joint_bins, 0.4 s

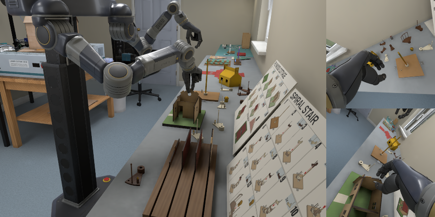R joints 0 65 -65 70 80 -63 -37, 461 180 126, 4 14 -99, -7 99 14, 18, tips 15 30 124, 25 63 125, 7 64 126, -9 41 63, -21 38 57. L joints 95 70 -45 105 62 -101 19, 359 522 281, 2 -1 -100, -87 -49 -1, 18, tips 15 -30 125, 23 -63 125, 6 -63 125, -10 -40 66, -21 -39 60. Torso joints 560. Base. Camera 817 -878 438, -40 85 -35, 91 42 0

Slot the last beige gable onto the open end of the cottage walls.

140 137 126 154 111 132 176 49 128 128 128 127 128 128 128 128 128 127 128 129 128 128 128 128 129 128 128 128 128 128 47 128 128 128 128 128 128 128 128 128 128 128 128 128 128 128 127 128 128 128
